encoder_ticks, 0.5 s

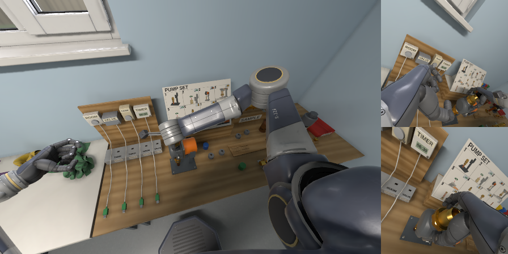R joints 15 97 -110 104 55 -78 109, 473 -31 277, 0 0 -100, 98 -19 0, 73, tips 15 3 124, 23 91 125, 7 91 126, -10 40 66, -21 39 60. L joints 91 31 -49 101 99 -88 20, 413 290 400, 8 -95 -30, -100 -9 0, 30, tips 16 -16 107, 16 -78 107, 6 -44 74, -10 -40 66, -22 -39 59. Torso joints 779. Base. Head -14 49. Camera 109 -18 788, 64 -16 -75, -25 -97 0
2221,3149,800,3229,2669,1160,3285,73,15,3,124,23,91,125,7,91,126,-10,40,66,-21,39,60,3080,2398,1493,3195,3176,1049,2280,30,16,-16,107,16,-78,107,6,-44,74,-10,-40,66,-22,-39,59,779,0,0,2048,1885,2603

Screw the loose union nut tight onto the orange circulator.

2391,3225,725,3242,2788,1684,2632,73,15,3,124,23,91,125,7,91,126,-10,40,65,-21,39,60,3081,2395,1492,3192,3175,1049,2275,30,16,-16,107,16,-78,107,6,-44,74,-10,-40,66,-21,-39,59,781,0,0,2048,1885,2603
